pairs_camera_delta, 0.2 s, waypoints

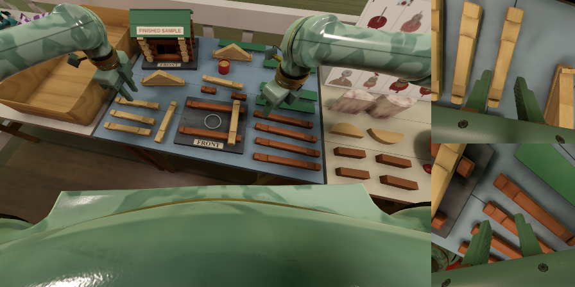R 173 -106 470, 0 39 92, 79 -56 24, 33. L -295 -176 525, 0 38 92, 18 -91 38, 33. Base. Camera 1324, 0 -39 -92

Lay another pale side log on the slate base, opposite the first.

R: position x=+22 y=-1 z=+3 rotation rx=+0.0 ry=-3.7 rz=-8.8 | L: position x=+0 y=+0 z=+0 | base forward=+0 left=+0 turn_left=+0.0
